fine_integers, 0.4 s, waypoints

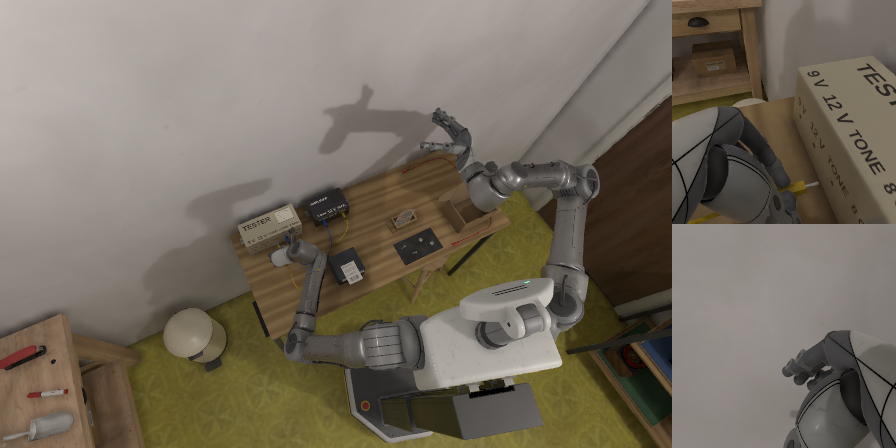R 595 22 735, 55 83 12, 83 -55 -5, 104, tips 9 -10 133, 25 112 135, 7 113 135, -11 113 131. L 578 507 49, 55 -5 -83, 29 -93 24, 0, tips 18 -40 122, 19 -60 123, 7 -49 67, -11 -46 60. Base. Camera -22 416 1521, 42 -10 -90, -16 -99 4
59532,2187,73469,-15227,-7643,-16691,10370,876,-996,13307,2491,11225,13492,654,11268,13534,-1139,11308,13135,57823,50741,4948,28182,5242,8310,0,1799,-4039,12221,1935,-5963,12276,691,-4923,6699,-1107,-4639,6020,0,0,0

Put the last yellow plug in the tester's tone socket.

59452,2089,73508,-15200,-7647,-16710,10370,877,-993,13308,2491,11221,13493,655,11266,13535,-1140,11305,13136,58435,50955,3490,28188,5257,8400,0,1999,-5739,11471,2285,-4313,11275,691,-4927,6695,-1109,-4635,6026,28,-30,-6
